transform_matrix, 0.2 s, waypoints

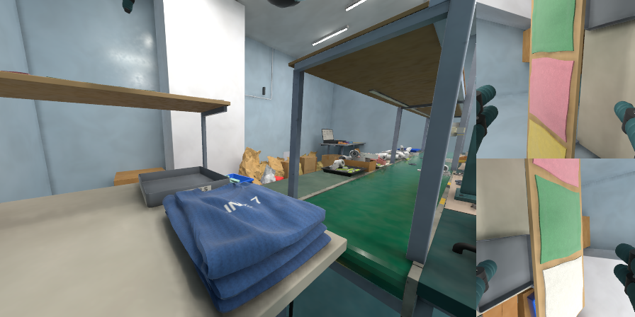R 665 -22 563, 75 27 -60, 61 6 79, 120, tips 0 -69 145, 12 68 147, -12 68 147. L 629 248 565, 80 -10 -60, -60 -7 -79, 120, tips 0 69 146, 12 -68 146, -12 -68 147. Base. Head -29 9. Camera 182 -48 236, 87 -47 -15, -48 -88 0
right matrix: -0.256 0.610 0.750 0.665 0.959 0.065 0.275 -0.022 0.119 0.790 -0.601 0.563; gripper: 0.120; thumb: 0.000 -0.069 0.145; index: 0.012 0.068 0.147; middle: -0.012 0.068 0.147
left matrix: -0.040 -0.605 0.795 0.629 -0.992 -0.070 -0.103 0.248 0.118 -0.793 -0.597 0.565; gripper: 0.120; thumb: 0.000 0.069 0.146; index: 0.012 -0.068 0.146; middle: -0.012 -0.068 0.147
base: 0.000 0.000 0.000
head: -0.498 0.150

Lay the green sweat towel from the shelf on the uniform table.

right matrix: -0.256 0.611 0.749 0.667 0.960 0.068 0.272 -0.017 0.115 0.788 -0.604 0.562; gripper: 0.121; thumb: 0.000 -0.070 0.146; index: 0.012 0.068 0.146
left matrix: -0.040 -0.606 0.794 0.631 -0.992 -0.073 -0.105 0.253 0.122 -0.792 -0.598 0.563; gripper: 0.119; index: 0.012 -0.068 0.147
base: 0.022 0.032 0.108
